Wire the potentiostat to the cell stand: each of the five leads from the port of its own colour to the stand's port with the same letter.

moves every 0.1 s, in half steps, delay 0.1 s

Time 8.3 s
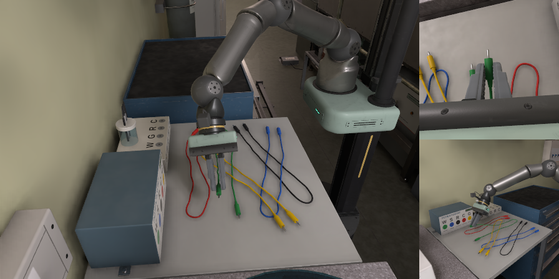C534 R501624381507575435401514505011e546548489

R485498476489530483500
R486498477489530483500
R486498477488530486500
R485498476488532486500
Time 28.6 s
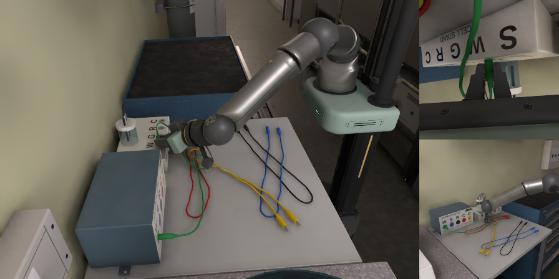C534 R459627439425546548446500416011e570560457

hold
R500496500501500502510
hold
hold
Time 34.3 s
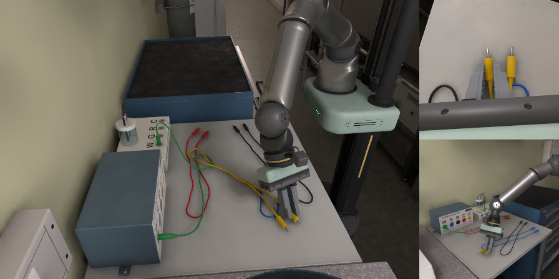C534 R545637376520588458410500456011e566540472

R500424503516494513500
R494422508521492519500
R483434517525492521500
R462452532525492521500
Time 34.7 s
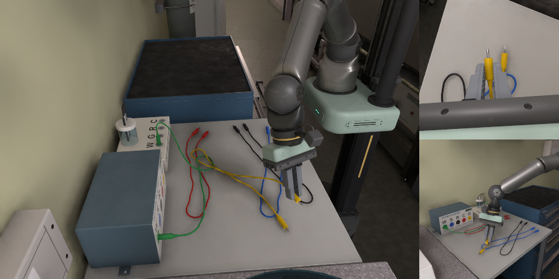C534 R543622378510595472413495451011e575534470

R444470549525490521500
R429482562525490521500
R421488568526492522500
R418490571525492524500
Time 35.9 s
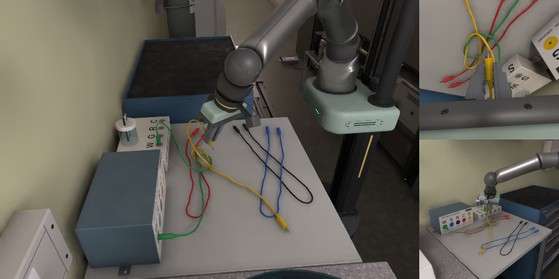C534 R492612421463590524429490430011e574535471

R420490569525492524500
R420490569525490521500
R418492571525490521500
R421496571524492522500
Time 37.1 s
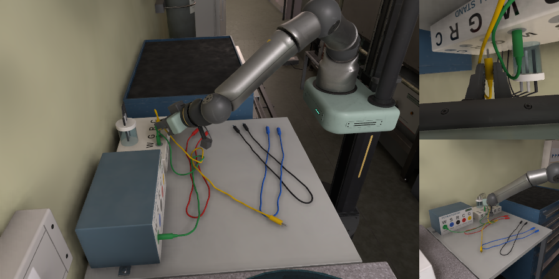C534 R458621450426547548446500416011e571550461

hold
hold
R500504500
R499510498
R499514498501500502500
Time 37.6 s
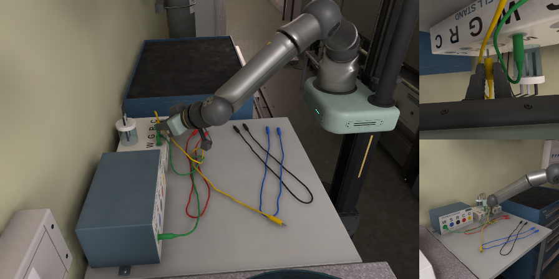C534 R458622450426547548446500416011e571551461

R500514500
R502516499500500500500
R502516499
hold
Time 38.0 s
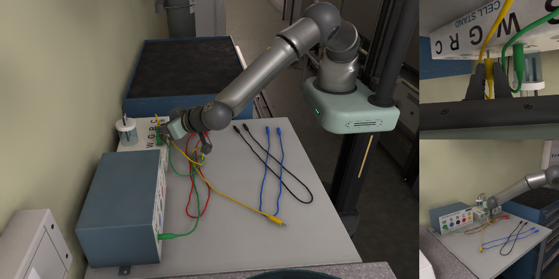C534 R458624450425546548446500416011e571553460

hold
hold
R502512499499500496500
R503520497498500494500
R503526497498500494500
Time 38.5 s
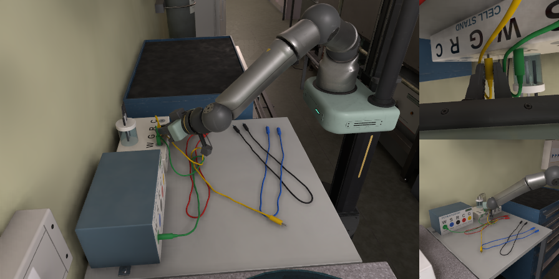C534 R458625450426546548446501416011e570553460

R503530497
R505528496
R505532496
hold
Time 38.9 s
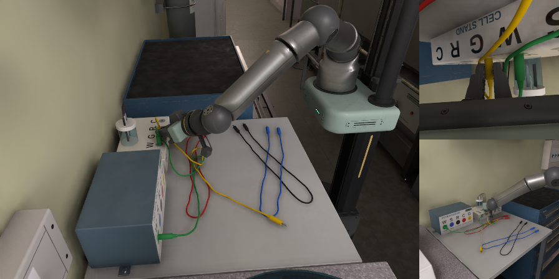C534 R458626450426546549446500416011e570554459

R503530497
R502516499498500494500
R500502500499500496500
R500498500500500497500
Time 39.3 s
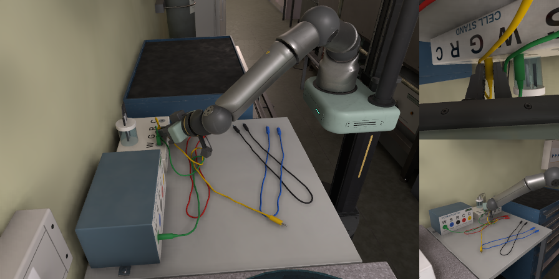C534 R458626450426546549446501416011e570554460

hold
hold
R500498500500500500510
hold
hold
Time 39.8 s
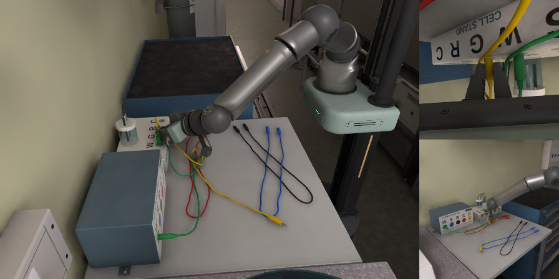C534 R458626450426546549446501416021e570553460

hold
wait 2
R510490494
R521476485e522482495
R534462475497500497500e528468500
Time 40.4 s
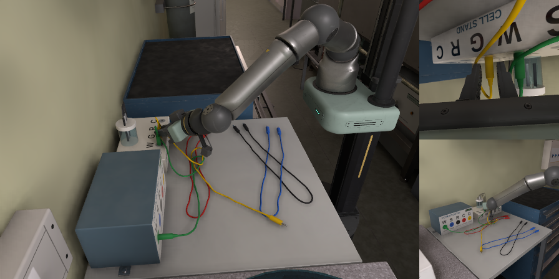C534 R460625449426547549445501416021e572551459

R544458466494500492500e528458508
R554464458487500482500e518452519
R560476447480502473500
R562492437477502470500
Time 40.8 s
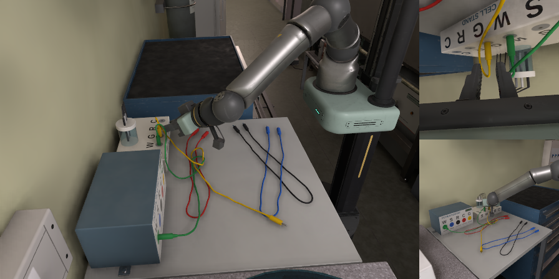C534 R470617441431557545446501416021e576541463

R566506429479502468500
R566514426479502468500
R568514428476502468500
R568514428476502468500
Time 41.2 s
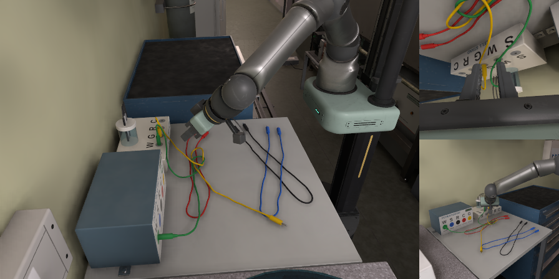C534 R485618426448578535444500417021e575539466

R566514426477502470500
R566516426479502468500
R568514428479502468500
R568514428477502470500
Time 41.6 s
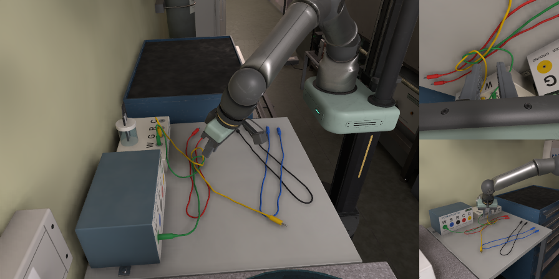C534 R500621410469593521443499418021e572542466

R568514428476502468500
R566514426476502468500
R566514426477502470500
R566516426477502470500
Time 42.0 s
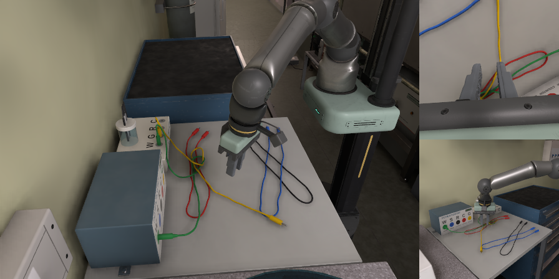C534 R515623394492600504441499419021e569547465

R565518431476502468500
R554522442476502468500
R541524455477502470500
R524524472479502468500
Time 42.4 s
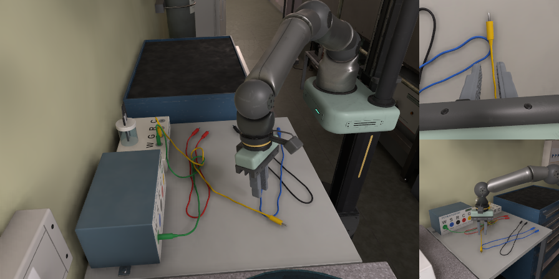C534 R528628380516598487440499420021e564554464

R511520488477502470500
R502514499481502474500
R500506500487500482500
R502504499492500491500
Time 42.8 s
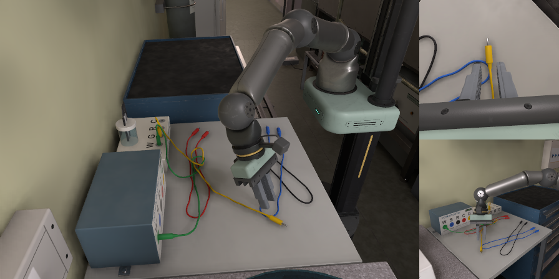C534 R531631377535590473439500421021e557559468

hold
hold
hold
R509518492
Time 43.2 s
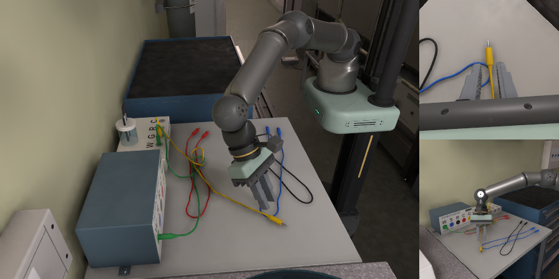C534 R531631377537588471439500421021e556559468

R517534486501500502500
R520542483
R517538486
R512528490
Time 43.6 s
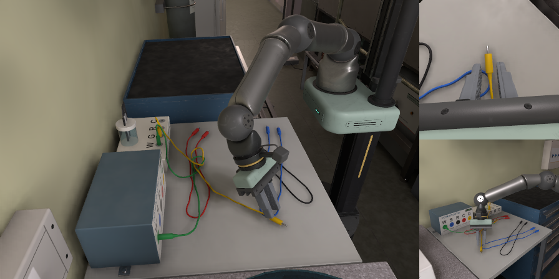C534 R534638374537589471439500421021e557562466

R508516494
R504508499
hold
R500502500
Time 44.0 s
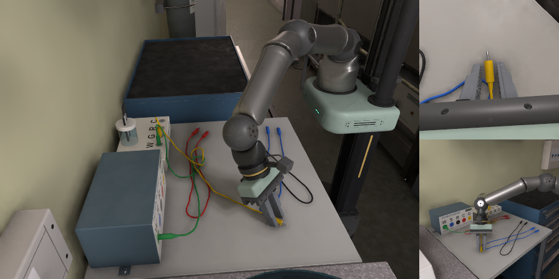C534 R536641373536589471439500421021e558563465

R500502500500500500479
hold
hold
hold
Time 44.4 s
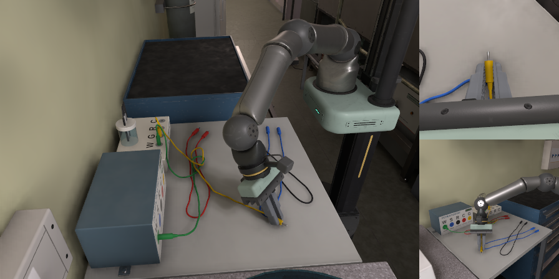C534 R536641373537589471439500421011e558563465

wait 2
R499486498
R499466498500502500500
R499444498500512497500
R497434500499524496500
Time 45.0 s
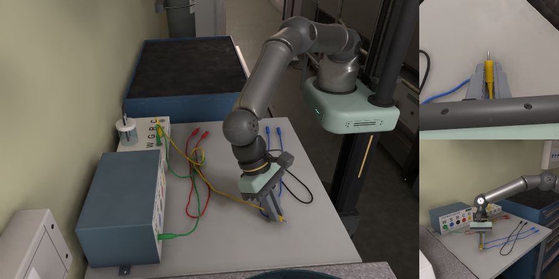C534 R535635373536588470436500424011e558559466

R491440505499532496500
R482454510499536496500e511444525
R473474512499536496500
R467488514498536494500
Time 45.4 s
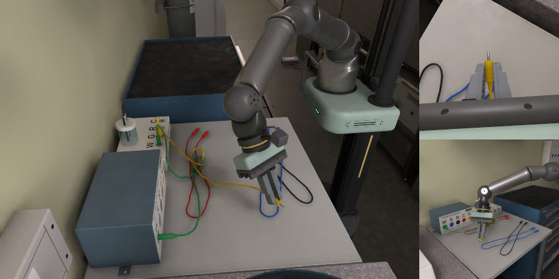C534 R532625375530587461418502443011e560548472

R464496517496536495500
R466498518497538497500
R466498518499538496500
R464500517499536496500
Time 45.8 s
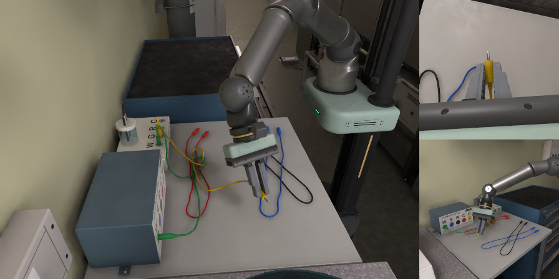C534 R524624378520585452405505468011e559542477

R463500518499536496500
R466498518498538494500
R464498517499538496500
R464498517499536496500
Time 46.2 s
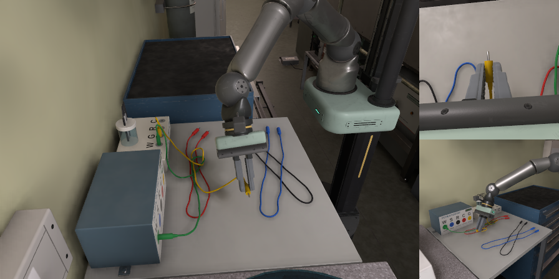C534 R516624382509584447400508496011e560538480

R467498517497536497500
R466498518497536497500
R466500518499536496500
R464500517498536494500
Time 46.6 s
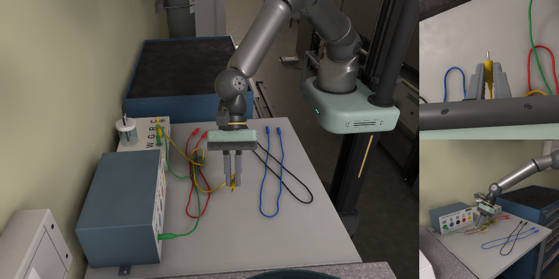C534 R508623386495583445404512527011e562534481

R463498518498538494500
R464498519499538496500
R466498518499536496500
R466498518499536496500
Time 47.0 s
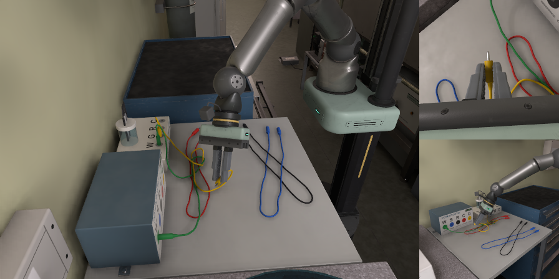C534 R501623390484583446415516550011e565533480

R466500518497536497500
R466500518497538497500
R466500518499538496500
R466498518499536496500
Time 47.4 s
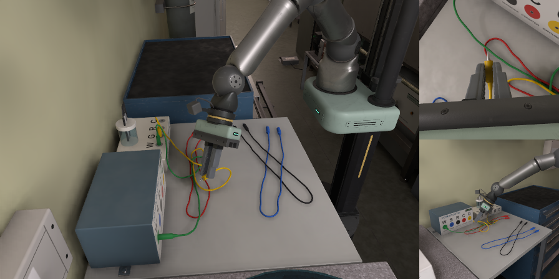C534 R493623394472583451433519571011e569532477

R466498518499536496500
R464500519499538496500
R463502518499538496500
R463508518496536495500
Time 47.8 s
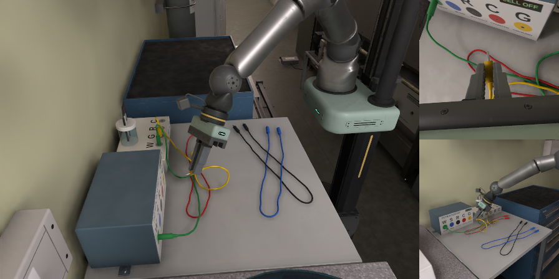C534 R485623398462584460456522587011e573535471

R463516515496536495500
R463524512499536496500
R471528506499536496500
R478526502499534496500
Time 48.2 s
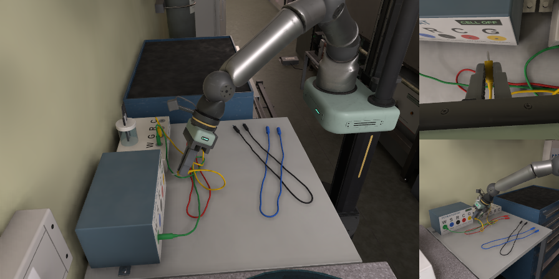C534 R477628401456585470483525595011e574543464

R486518502499522498500e508534472
R493512501e504518486
hold
R498500501500500500500
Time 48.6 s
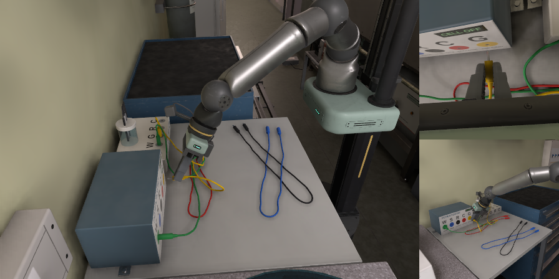C534 R475630401454585474492526596011e575548460

hold
hold
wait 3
R495500497
R489500496500502500500
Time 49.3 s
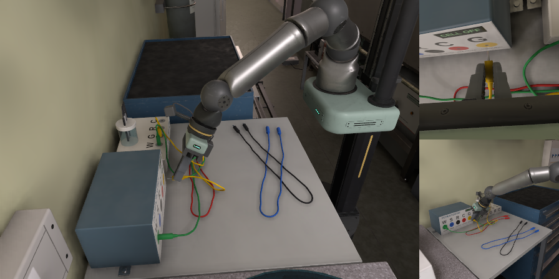C534 R475630401454585474492526596011e574548460

R486502499
R486502499
R486500499498500501500
R484498500500500503500
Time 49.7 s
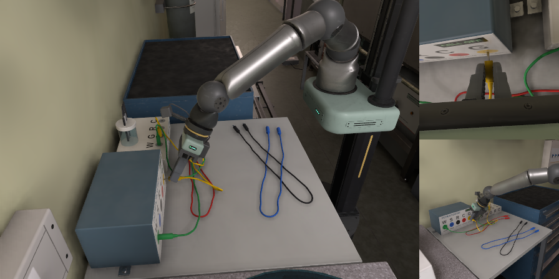C534 R472631400454585474493526596011e572550460

R489498499
hold
hold
R487498500
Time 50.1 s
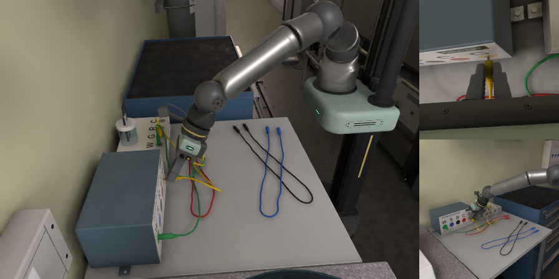C534 R471631400454585474493525596011e572551460

R479496499498500504500
R473496499
R467496498
R470496499
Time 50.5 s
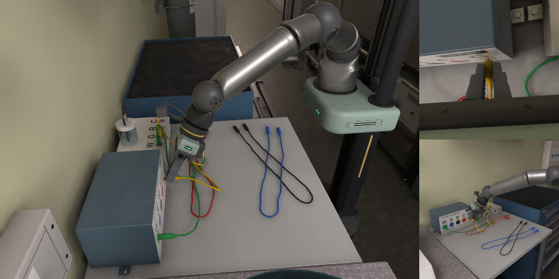C534 R470631400454585474493525596011e570553460

R469494500
hold
R470494499
R486498499
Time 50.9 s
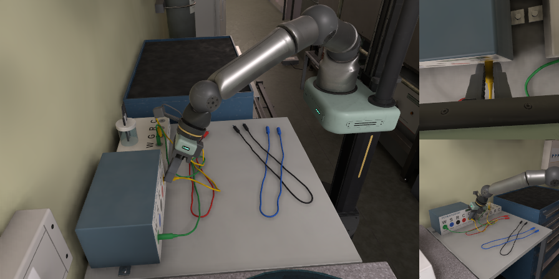C534 R470631400455586475493525597011e569554460

R500500500499500506500
R503500500500500503500
hold
hold
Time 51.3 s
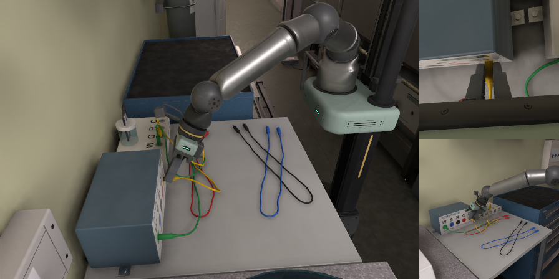C534 R470631400454585474493526596011e570552460

R501500502500500500510
hold
hold
hold
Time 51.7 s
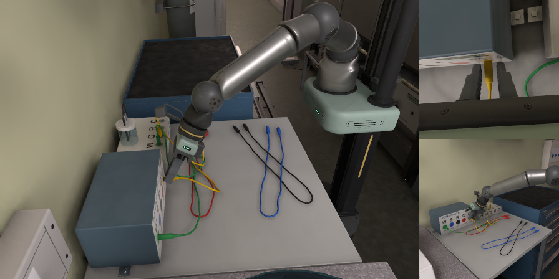C534 R470631400454585474493526596021e570552460

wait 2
R504488502
R511474507
R522460513500504500500
R531456518502510499500
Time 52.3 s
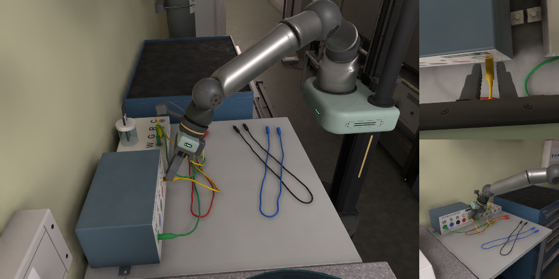C534 R471627402454585474493526596021e573547461

R547462531503522497500
R560474544505532496500
R569488552503538495500
R573500556505538493500
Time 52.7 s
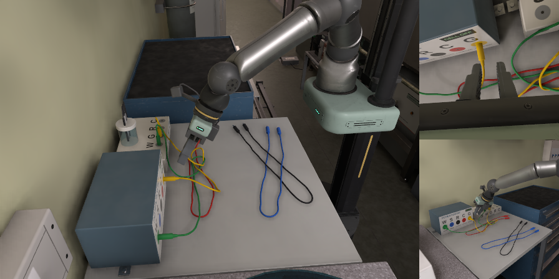C534 R483619409452586484511524596021e588538459

R576506557506538495500e581486479
R577508558506538495500e581494479
R577510558506538495500
R576510557506540495500
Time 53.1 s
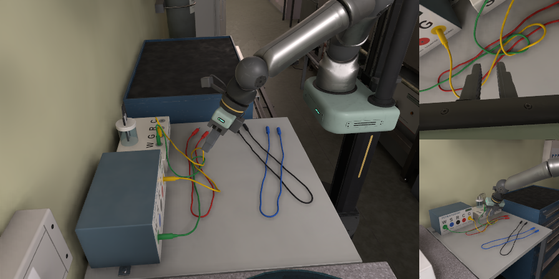C534 R499621422453588501539520590021e605535456

R576508557506540495500
R576508557506538495500
R577508558505538493500
R577510558505538493500
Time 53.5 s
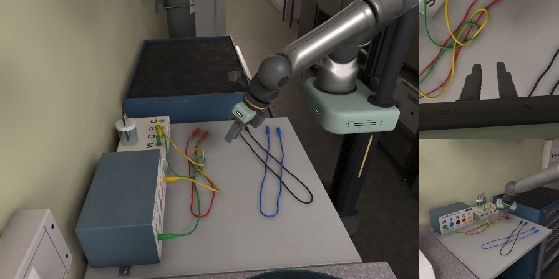C534 R518622436460590519567515573021e619535455

R576510557506538495500
R577510555506538495500
R579508557506538495500
R576508557506538495500e547506500
